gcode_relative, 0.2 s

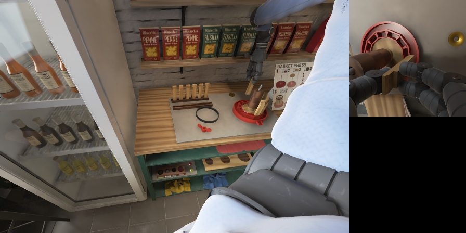R 511 -921 198, -19 16 -97, 75 -61 -25, 7, tips 0 -33 176, 15 -3 168, -15 -3 168. Base. Camera 123 -57 638, 60 -41 -68, -57 -82 0

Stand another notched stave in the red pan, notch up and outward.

G91 G1 X-19.6 Y-16.5 Z-12.8 A0.0 B0.3 C-12.2 S0.0
